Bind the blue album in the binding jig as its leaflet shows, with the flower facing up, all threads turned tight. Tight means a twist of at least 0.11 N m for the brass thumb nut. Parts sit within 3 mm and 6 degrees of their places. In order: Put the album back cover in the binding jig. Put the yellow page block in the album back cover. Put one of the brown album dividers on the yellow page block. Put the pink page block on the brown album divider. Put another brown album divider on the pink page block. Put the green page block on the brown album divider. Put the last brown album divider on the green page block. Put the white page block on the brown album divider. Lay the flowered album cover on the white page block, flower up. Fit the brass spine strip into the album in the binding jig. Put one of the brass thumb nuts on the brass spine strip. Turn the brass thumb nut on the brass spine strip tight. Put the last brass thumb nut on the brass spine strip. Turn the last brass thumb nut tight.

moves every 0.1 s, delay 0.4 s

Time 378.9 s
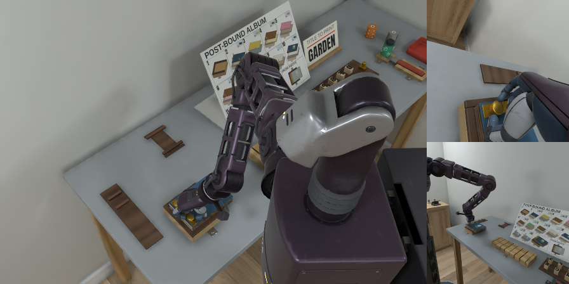C551 R481762395500600500401500487017t514518591i514559592m506537556r492534549l482534545e523667440

R499500498499476499500r500500502l501499502
R499500498500476499500
R498499497500468500500
R499499498500459500500e480499496
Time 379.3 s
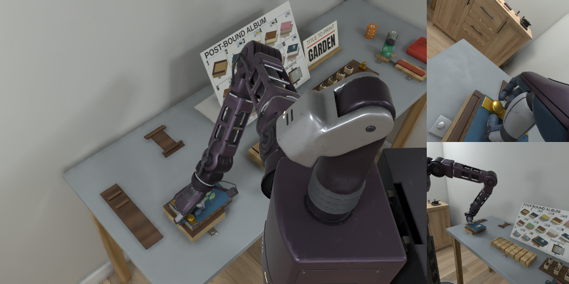C551 R481761395499600500427500431016t514520590i514559591m506537562r492533554l482534548e523663441

R500500499500454500500
R501501500501457499500
R499499499501470499500
R499499498501484500500
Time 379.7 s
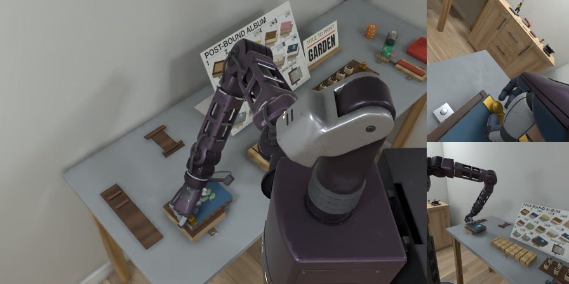C551 R481761394499600499466499406016t514520590i514559591m506537562r492533555l482533550e514662439

R500500498500493500500
hold
hold
Rt500504500i500496500
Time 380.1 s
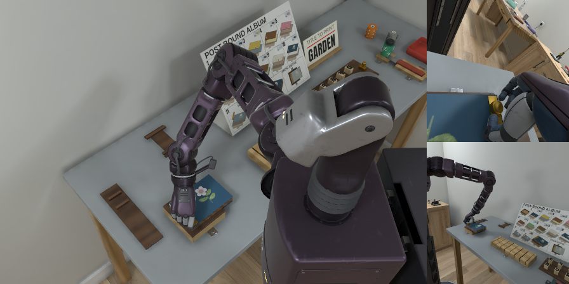C551 R481761394500600500509500400016t514520590i514559591m506537562r492533555l482533550e508664437

R501499499
Rt500504500i500495500
Ri500495500
R500500499500502500500t500502500
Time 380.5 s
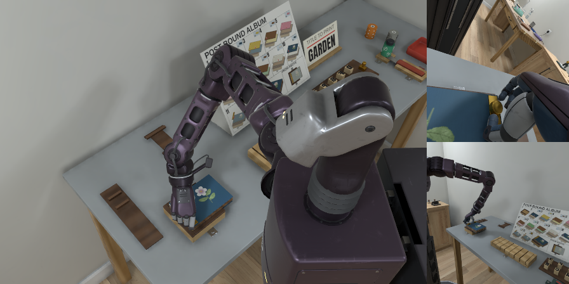C551 R481762394500600500512500401015t514520590i514559591m506537562r492533555l482533550e508664437

R500500499500506500500t500497500i501495500
R500500499500514500500t500504498i501495497
R499500499500522500500t501511495i502489494m500500497r500500498l500500498
R499500500501526500500t502517492i503486491
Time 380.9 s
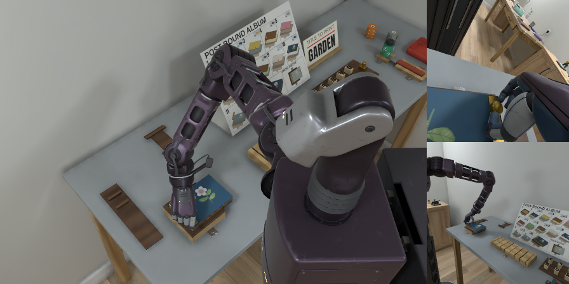C551 R481761394500600500511500401009t514524590i515554592m506537562r492533555l482533550e508664437

R500500500500527500500t502516493r500500497
R500500500500527500500t501513495i502488494m500500497l501500498
R500500499500527500500t502514494i503487493r500500498
R500500499500527500500t502515493i503485492m500500497r500500498l501500498
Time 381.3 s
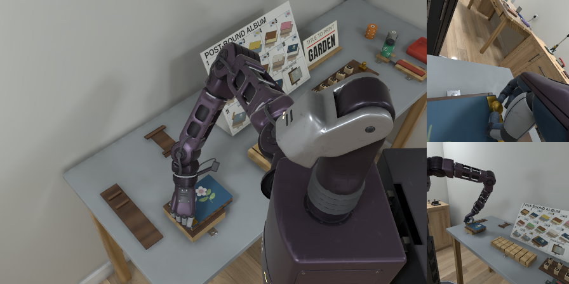C551 R481762394500600500484500401008t514524590i515552591m506537560r492533554l482533548e512663439

R500500499500527500500t502517492i503484491m500500497r500500498l500500498
R502500498500526500500r500500498
R500500499501527500500m500500498r500500498l500500498
R500500499500527500500m500500498
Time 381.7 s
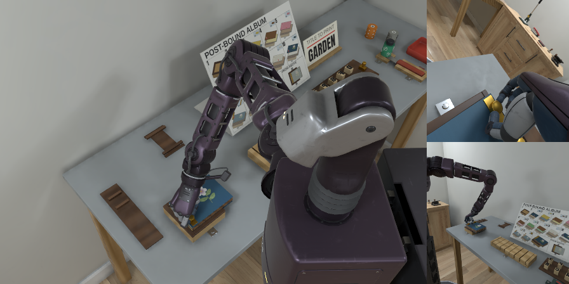C551 R481762395500600500447500415007t514525590i519552591m506537557r492533551l483533546e518662440

R500500499500527500500
R500500499500527500500t502515493i503485492m500501499r499501499l500501499
R500500499500525500500t502512494i502487493
R500500499500516500500t503514493i503486492
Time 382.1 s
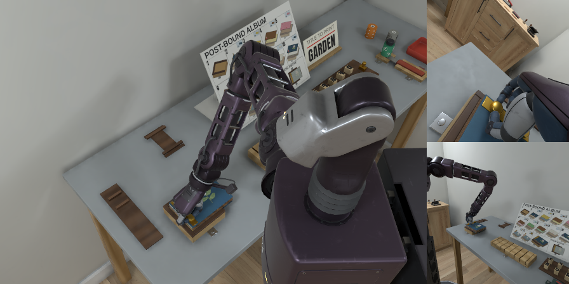C551 R481762395500600500419500441007t514525590i515552592m506537554r492533549l483533544e523664441

Rt502512495i502488494
R500500499t501504498i501496498
Rt500499500i500501500
Rt500497500i500503500
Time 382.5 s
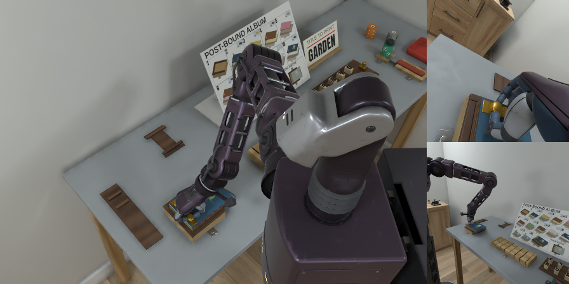C551 R481762395500600500404500471008t513525590i515552592m506538553r491534548l482534543e524666440

Rt500495501i500504500
hold
Rt500499500i500503500m500499501r500500501l500499501
Ri499502500m500499504r500500502l500500503
R500500499500498500500m500500505r500501504l500499503
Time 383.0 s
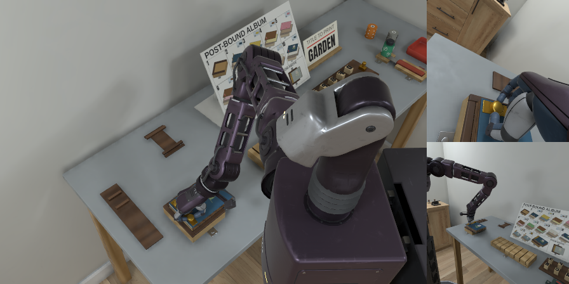C551 R482762395500600500404500471012t513522590i515555592m506538553r491534548l482534543e524666440

R500499499500484500500t501500500m500500505r500500504l500500505
R499499499500470500500m500500505r500500502
R499499499500466500500r500500502
R500499499500469500500m500499503r500500502
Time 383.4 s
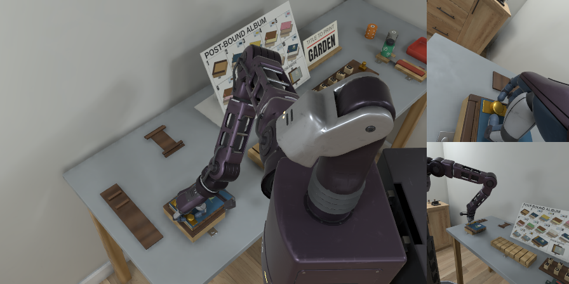C551 R482762395500600500405500470014t513521591i514558592m506537556r492534550l482533546e524666440

R500499498500472500500
R499499498500474500500r500500502l501500501
R498499498500475500500e484497498
R499500500500476499500
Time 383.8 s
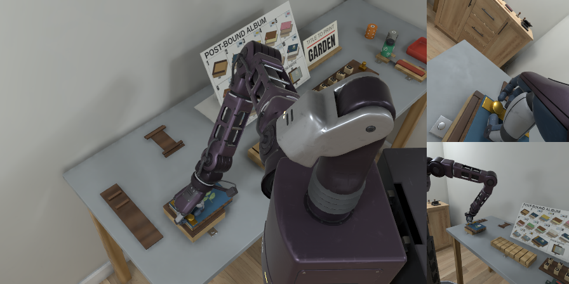C551 R482762395500600500426500433014t514521591i514558592m506537561r492534553l482533549e523663441

R501501500501484499500
hold
R500499498500499500500
hold
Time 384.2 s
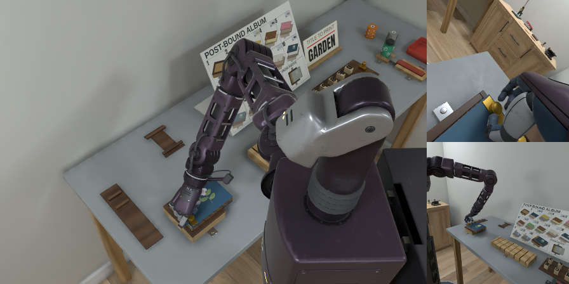C551 R481761395500600500455500411014t514521591i514558592m506536562r492534555l482533550e517662440

hold
hold
hold
R499499499
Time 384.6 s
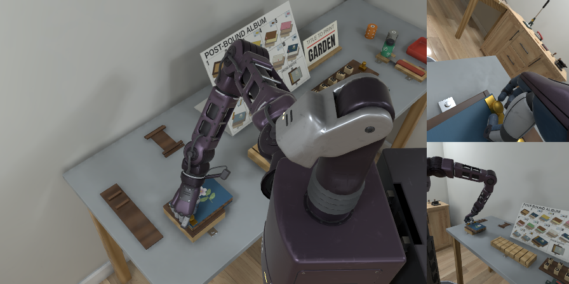C551 R482762395500600500461500408014t514521591i514558592m506536562r492534555l482533550e516662440

hold
R499499498
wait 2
R500499499
Rt501505500i501495500
hold
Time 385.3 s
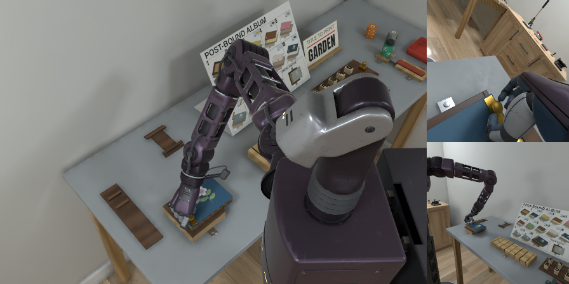C551 R481761394500600500461500408014t514521591i514558592m506536562r492534555l482533550e516662440

Rt500504500i500495500
Rt499498500i500495500
Rt499500499i500498499
Rt501507496i502492495m500500499r500500498l500500498
Rt502515493i503487492m500500497
Rt502517492i503485491r500500498
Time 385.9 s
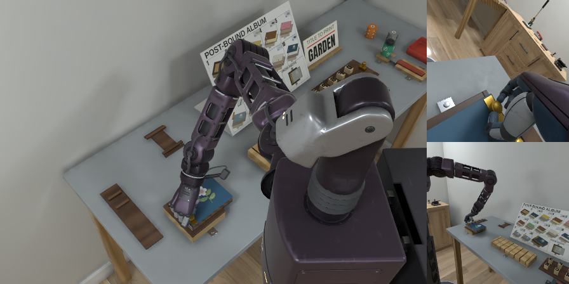C551 R481761395500600500460500408009t514523591i515553592m506536562r492534555l482533550e516662440

Ri503484491m500500497r500500498l500500498
R501499499t502517492m500500497r500500498
R500499499500501500500t502517492r500500498l501500498
R500500499500503500500i504483490m500500497r500500498l501501498
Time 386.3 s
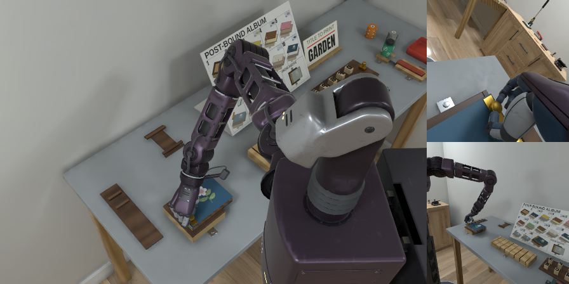C551 R481761395500600500460500408007t515525590i517552591m506536560r492534553l482533548e516662440

R500500499500508500500
R499500499501516500500m500500497r500500498l500500498
R499501499501522500500
R499500499500525500500m500501498r500500498l500500498
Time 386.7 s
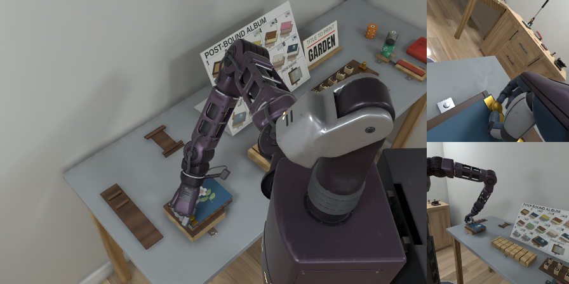C551 R481761395500600500459500409007t514525590i515552592m506536556r492534551l483533546e516662440

R499500500500525500500
R499501500500525500500
R499501500500525500500
R500500499500526500500t506517491r500501499l500501499
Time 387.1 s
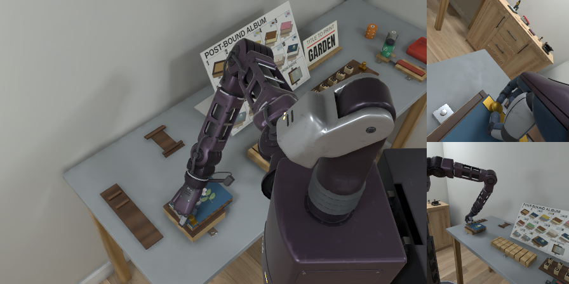C551 R481761395500600500436500423007t512525590i515552592m506537553r492534549l482534544e520662440

R500500499500521500500
R500500498500511500500
Rt504510496i502491495
Rt499501500i500499500l500499500
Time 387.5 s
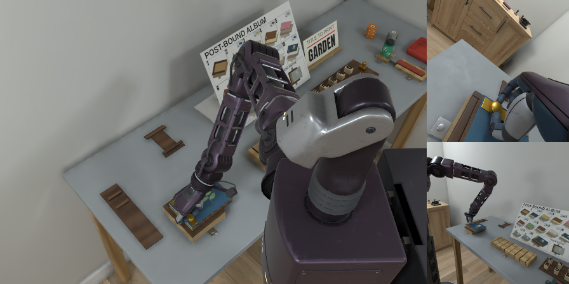C551 R481761395500600500411500454007t511525590i515551591m506537553r492535548l482534543e522664441

Rt499498500i500502500r500499501
Rt498495500i499504500
Rt499495501i499504500
Ri500503500
Rt502500500i500503500m500499503r500500502l500500501
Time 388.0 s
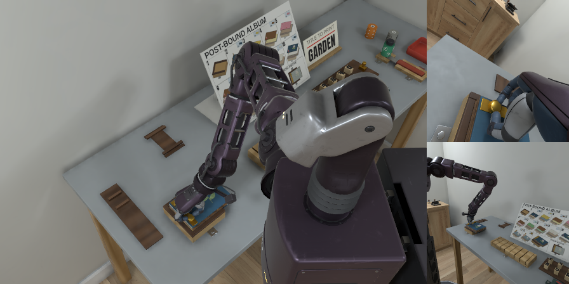C551 R481761395500600500409500460007t511525590i515552592m506537553r492535547l482534543e522664440

Rm500499506r500501504l501499504
R500500499500493500500t503501500m500499507r500500504
R500499499501477500500t502500500
R500499499501466500500m499500504r500500502l500500503
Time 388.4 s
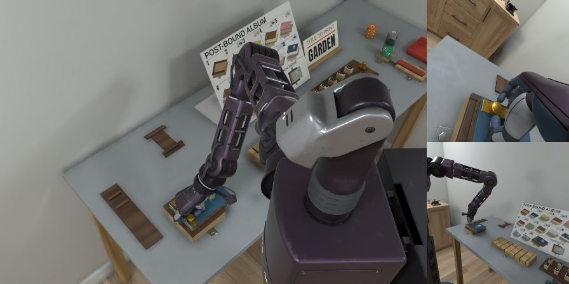C551 R481761395500600500409500459014t510520591i514556592m506537553r492534548l482534543e522664440

R500499499500467500500
R499499498499471500500r500500502l500500502
R498499498500476500500l500500502
R499499499500486500500r500500502
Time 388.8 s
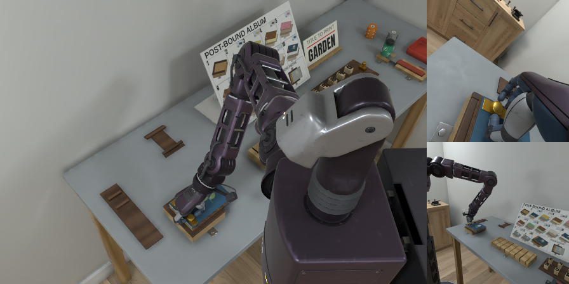C551 R481761395500600501419501441013t513521591i514558592m506536560r492534552l482533547e522663441

hold
hold
hold
Rt501505500i500495500
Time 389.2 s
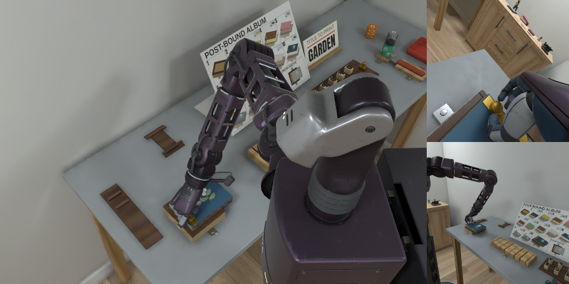C551 R481761395500600500448500415014t514521591i514558592m505536562r492534554l482533550e517662440

hold
Ri501495500
Rt500501500i501495500
R500500499501502500500t500501498i501496498
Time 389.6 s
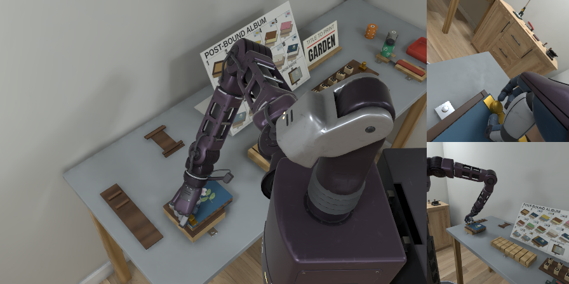C551 R481761395500600500449500414013t514521591i514558592m505536562r492534555l482533550e517662440

R499500499501505500500t501508495i502490494m501500498r500500498l500500498
R499500498500512500500t502515492i503485490m501500497
R500499499500520500500t502516493i503485491r499500497l501500498
R500499499500524500500t502517492i503484491m500500497l501500498
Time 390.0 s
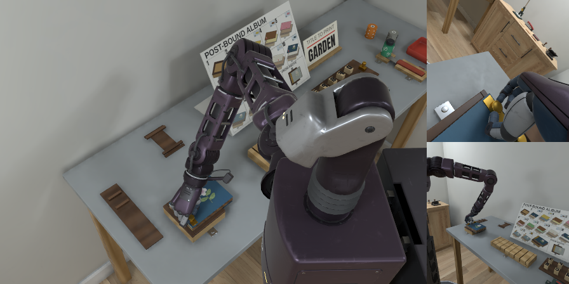C551 R481761395500600500448500415008t514524591i515553592m505536562r492534555l482533550e517662440

R499499500500525500500m500500497r500500498
R500499499500525500500t505517492r500500498l500500498
R500500499500525500500m500500497r500500498l500500498
R500500499500525500500
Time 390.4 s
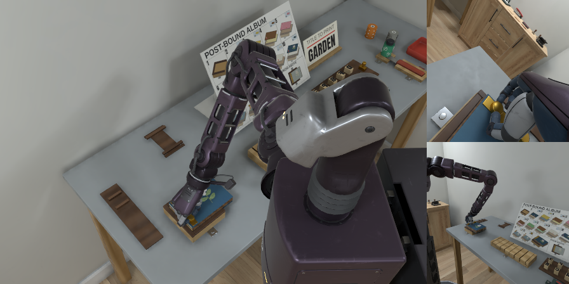C551 R481762395500600500429500430007t512525590i515552591m506536559r491534553l483533548e521663441

R501500498500523500500t507517491m500500497r500500498l500501498
R501500498500515500500
Rt506513494i502488494l500500499
Rt502505498i501496498m500500501r500500501l500499500
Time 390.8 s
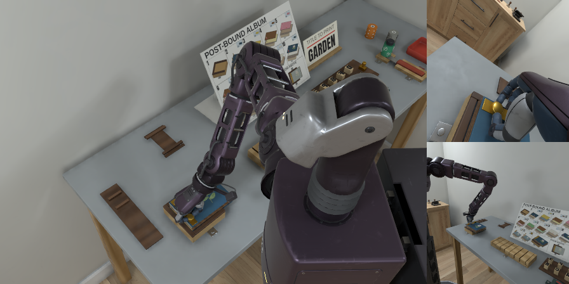C551 R481762395500600500409500460006t510525590i515551591m506536555r492534550l482533546e523665440

Rt500499500i500501500l500499501
Rt499496501i500503500
Rt499494501i499504500
R500499498
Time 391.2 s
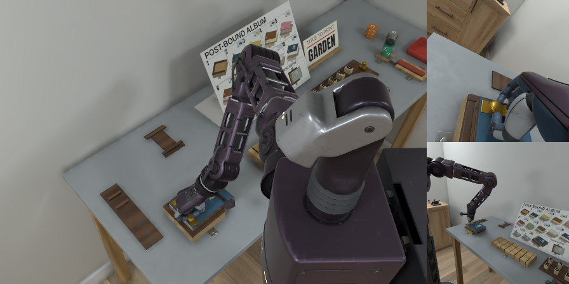C551 R481762395500600500404500472006t511526590i515552592m506536554r492534549l482533544e523666440

Rt500499500i499503500m500500501
Rt503500500i500503500m500500504r500500502l500500502
R500500499500498500500m500500505r500500503l501500503
R500500499500484500500t503500500m500500505
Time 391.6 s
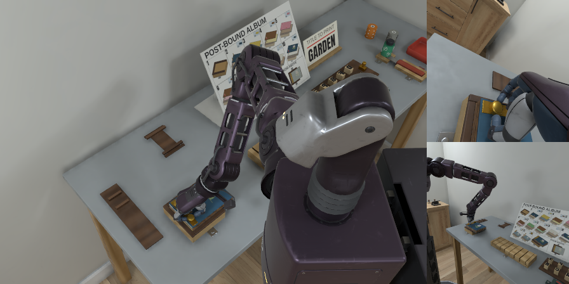C551 R482761395500600500404500472013t510520591i514556592m506536555r492534550l482533545e523666440

R499499499501469500500t502500500m500500504r500500503l500501502
R499499500501464500500l500500502
R499499499500467500500
R500499498499470500500r500500501
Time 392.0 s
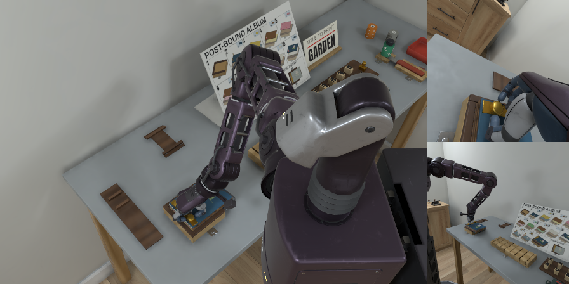C551 R482762395500600500407500464014t512520591i514558592m506536559r492534553l482533548e523665440

R499499497499473500500
R499499498500475500500
R499500500501478499500
R500500500501486499500
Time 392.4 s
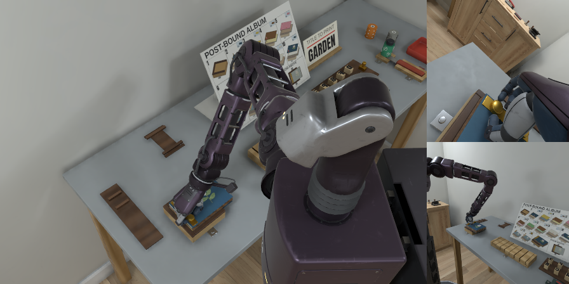C551 R482761395500600500434500425014t513520591i514558592m506536562r492534555l482533550e521663441

hold
R500499499500499500500
hold
hold
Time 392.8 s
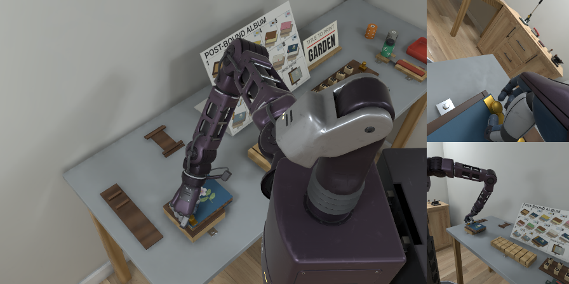C551 R481761395500600500460500409014t513520591i514558592m506536562r492534555l482533550e514661440

Rt501505500i500495500
hold
R500500498i501495500
Ri501495500
Rt500499499i500497499
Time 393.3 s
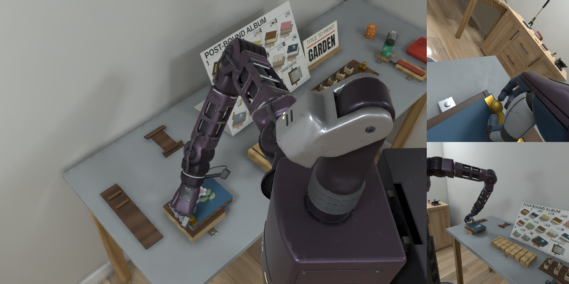C551 R481761395500600500461500408014t513520591i514558592m506536562r492534555l482533550e514661440

Rt501507496i501492495m500501499r500500498l500501499
Rt502514493i503486492m500500497l501500498
Rt502516492i503485491r500500497
Ri502483491m500500497l501500498
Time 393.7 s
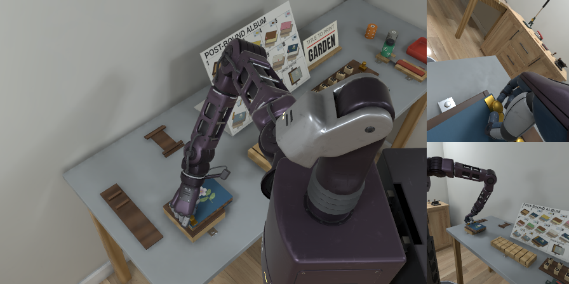C551 R481762395500600500460500408008t514524591i515553592m506536562r492534555l482533550e514661440

Rt501517492m500500497r500500498l500500498
Ri501483490r500500498l500500498
R499499499500502500500t503517491m500500497r500500498l500500498
R499500499500504500500
R499500499500512500500m500500497r500500498l500501498
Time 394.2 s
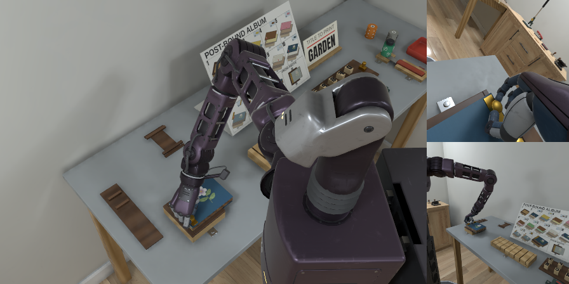C551 R481762395500600500460500408007t514525590i517552592m506536558r492534552l483533547e514661440

R499500499500520500500
R499500499500524500500
R499500499501525500500m500501499r500501498l500501499
R499500500501525500500
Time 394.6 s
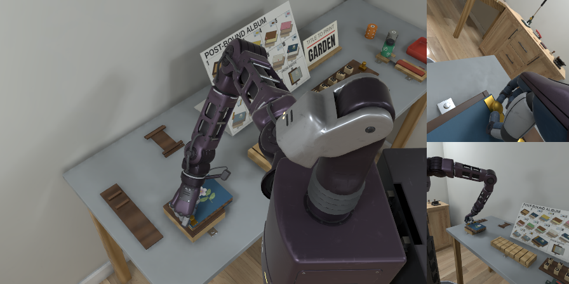C551 R481761395500600500456500410006t514525590i515552592m506536555r492534550l482533545e516662440

R499500501500525500500
R499500500500525500500
R499500500500524500500t506517491r499501499
R499500500500516500500
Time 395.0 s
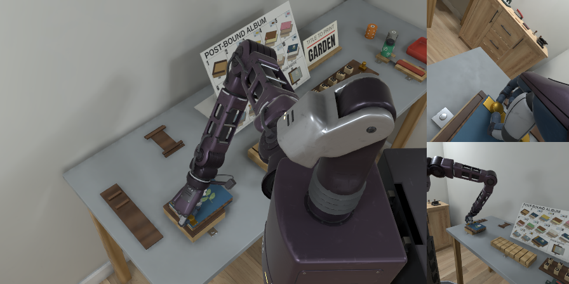C551 R482762394500600500429500429007t512525590i515552592m506537553r492534548l482534544e522664441

R500500500500507500500t506514493i503487492
Rt503506498i501494498r501500500
Rt499499500i498501500
Rt497496500i494504500
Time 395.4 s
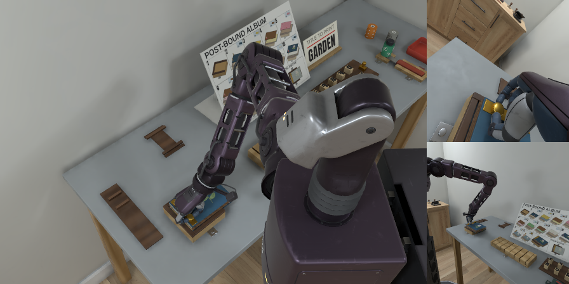C551 R481761395500600500410500457007t511525591i515552592m506537553r492535547l482535543e524665440

Rt498494501i497505500
Ri499504500
Rt500499500i498504500m500500501r500499501l500500501
Rt502501499m500499505r499499503
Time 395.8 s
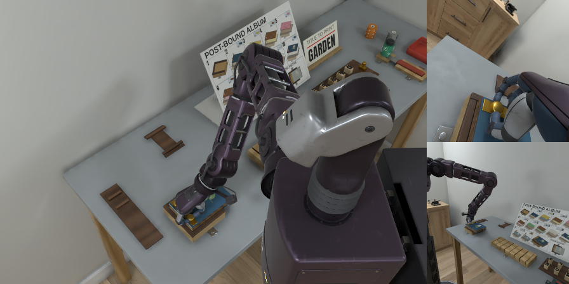C551 R482762395500600499408500460008t512524591i517552592m506537553r492535547l482535543e524665440

R499499499501498500500t503501499m500500505l500499504
R499499499501483500500m500500505r499499506l500499503
R500499499500466500500t502500500m500500505
R500500499500463500500l500500501
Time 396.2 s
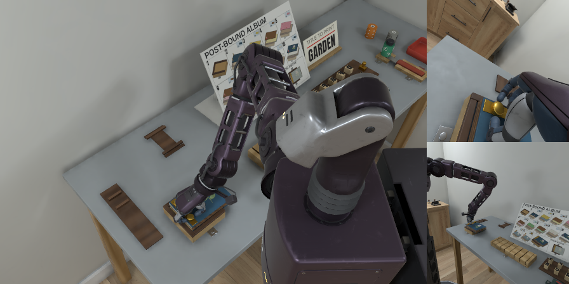C551 R482762395500600500409500460015t511520591i514558592m506537554r492534548l482535544e524665440

R499499498499470500500r500500502l500500501
R498499497499476500500l500500501
R499499498500477500500m500500501l500500501
R500499499501483499500l500500501
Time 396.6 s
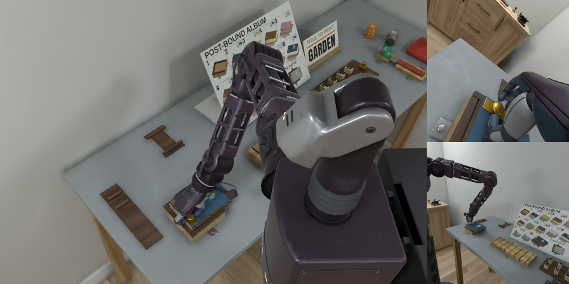C551 R482762395500600501429500429014t514520590i514558592m506536561r491533554l482534547e522663441

R500500500
Rl501500501
hold
Rt501502500i501497500l501499501
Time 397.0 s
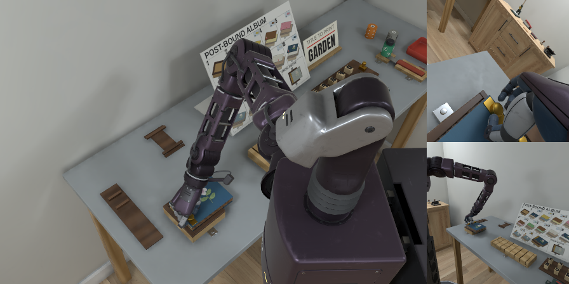C551 R481761394499600500453499412014t514520590i514558592m506536562r491533555l481534548e515661440

R500499499t501505500i501494500
R500499500l500499501
Ri500494500
Rt500498499i500498499
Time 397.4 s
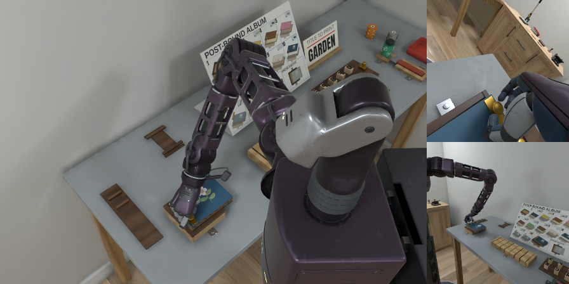C551 R481761395500600500456500410014t514520590i514558592m506536562r491533555l482534549e514661440

R499500499500501500500t500504497i501493496m500500499r500501499l500500499
R499500499500503500500t501510495i503488493m500500497r500500498l501500498
R499500500500507500500t501515493i503485491r500500497
R499499499500512501500t501514494i502486492m500500497l501501498
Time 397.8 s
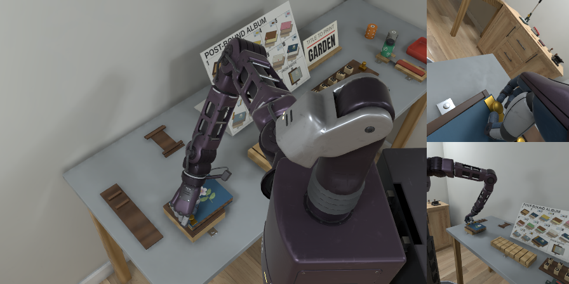C551 R481761395500600500456500410008t515524591i515553593m506536562r491533555l482533550e514661440

R500500499500514501500t500511496i500488494m500500497r500500498l501500498
R501500498500514500500t500513495i499487493r500500498
R500500499500510500500t502514494i498486492m500500497r500500498l500500498
R499500500500505500500t504516492i504484490r500500498l500500498
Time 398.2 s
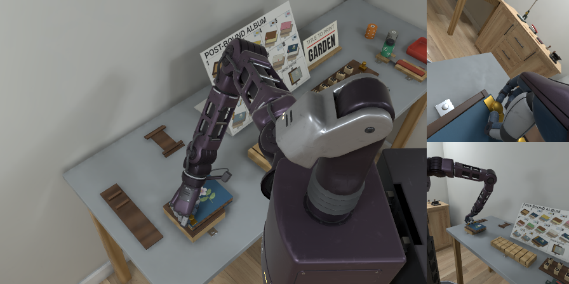C551 R481762395500600500449500414007t515524590i517552591m506537560r492533553l482533548e517662440

Ri504483490m500500497r500500498
Rr500501498l500501498
Rt505516492
R499500499500505500500m500501499
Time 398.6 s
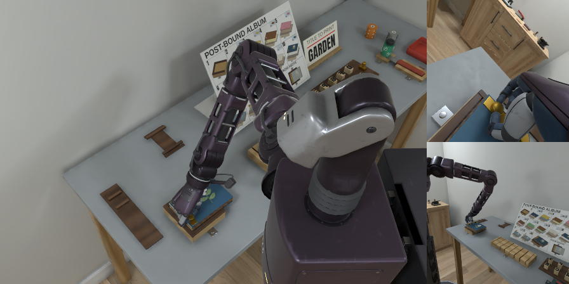C551 R481762395500600500436500424007t512525590i515552592m506537556r492533551l482533546e521663440

R499500499500511500500
R499500499500511500500m500501499r500501499l500501499
hold
hold
